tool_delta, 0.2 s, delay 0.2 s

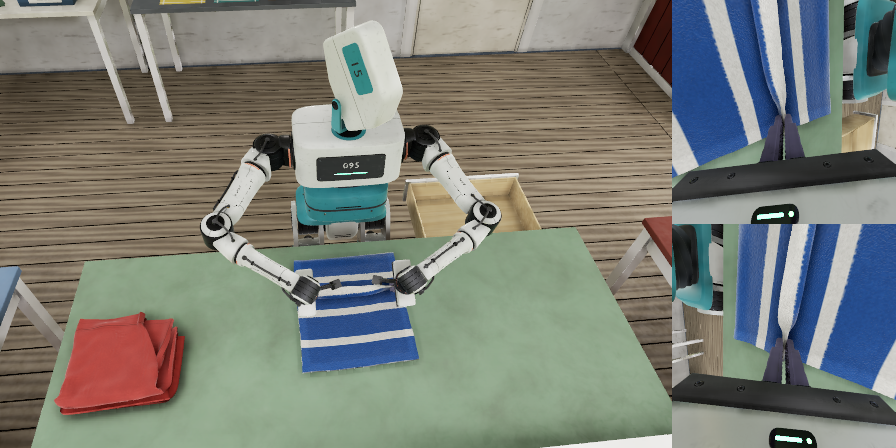R -78 1296 838, -6 87 50, 11 50 -86, 6. L 199 1294 873, -6 86 50, -10 -50 86, 5. Base. Camera 2125, 1 75 66, 100 -1 0

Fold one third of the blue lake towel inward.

R500492495500500500501 L499508497500500500495 B500500500
